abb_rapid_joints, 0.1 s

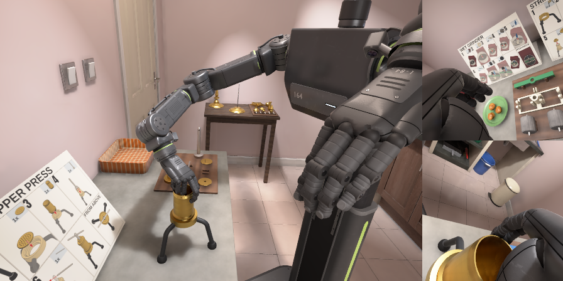R joints 63 30 -83 76 107 -71 -85, 478 -74 179, 0 0 -100, -52 85 0, 53, tips 14 7 104, 20 72 105, 5 72 105, -8 34 54, -18 33 48. L joints 145 85 -129 124 80 -72 41, 453 344 463, 0 0 -100, -100 0 0, 81, tips 13 10 103, 18 -89 104, 3 -90 105, -11 -90 102, -24 -88 86. Torso joints 887. Base. Camera 669 479 599, -40 -82 -40, -91 42 4
T_ROB_R: MoveAbsJ [63.5,29.8,-82.8,76.0,106.7,-71.4,-84.7], vmax, fine, tool0;
T_ROB_R: g_MoveTo 52.7;
T_ROB_R: Set_thumb [14.1,6.9,104.4];
T_ROB_R: Set_index [20.1,72.1,105.5];
T_ROB_R: Set_middle [5.2,72.2,104.9];
T_ROB_R: Set_ring [-7.9,34.0,53.6];
T_ROB_R: Set_little [-17.5,32.7,48.1];
T_ROB_L: MoveAbsJ [145.3,84.7,-128.6,124.2,79.5,-72.2,40.6], vmax, fine, tool0;
T_ROB_L: g_MoveTo 80.6;
T_ROB_L: Set_thumb [12.6,10.4,103.3];
T_ROB_L: Set_index [17.7,-89.1,104.2];
T_ROB_L: Set_middle [3.4,-89.6,105.2];
T_ROB_L: Set_ring [-10.5,-90.1,102.1];
T_ROB_L: Set_little [-23.7,-87.9,85.7];
Set_torso [887.2];
Set_base [0.0,0.0,0.0];

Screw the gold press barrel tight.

T_ROB_R: MoveAbsJ [63.1,31.1,-82.9,78.3,105.4,-68.4,-79.8], vmax, fine, tool0;
T_ROB_R: g_MoveTo 37.7;
T_ROB_R: Set_thumb [13.0,22.5,103.5];
T_ROB_R: Set_index [19.0,65.4,105.4];
T_ROB_R: Set_middle [5.2,65.5,104.2];
T_ROB_R: Set_ring [-8.0,34.1,52.3];
T_ROB_R: Set_little [-16.5,32.7,46.1];
T_ROB_L: MoveAbsJ [145.3,84.8,-128.6,124.2,79.5,-72.2,40.5], vmax, fine, tool0;
